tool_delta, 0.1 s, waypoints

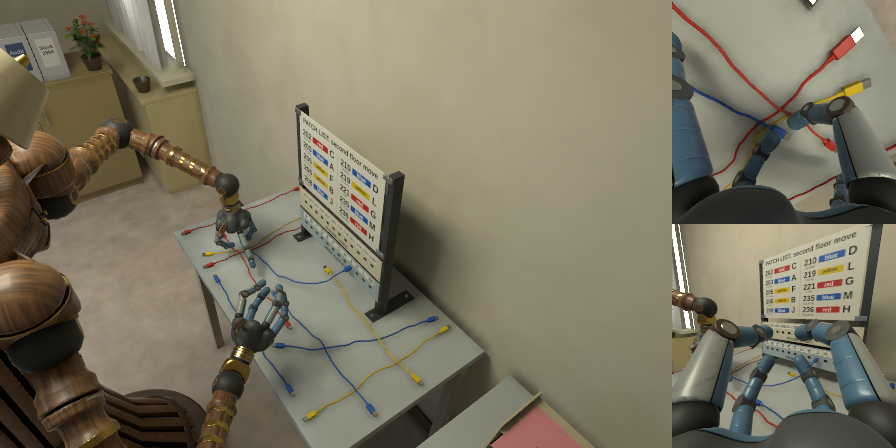R -169 1025 887, 33 -30 89, 74 67 -4, 50, tips 0 -35 179, 35 0 179, 0 35 179, -34 0 179. L -359 1231 1298, 0 100 0, -85 0 -52, 20, tips 0 20 163, 146 0 157, 0 -20 163, -146 0 157. Base. Camera 2049, 1 65 76, 100 -2 0

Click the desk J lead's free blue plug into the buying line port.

R500501501500500500499i500500500r500500500 L495494505500501500499t500500500i500500500m499500500r500500500 B500500500
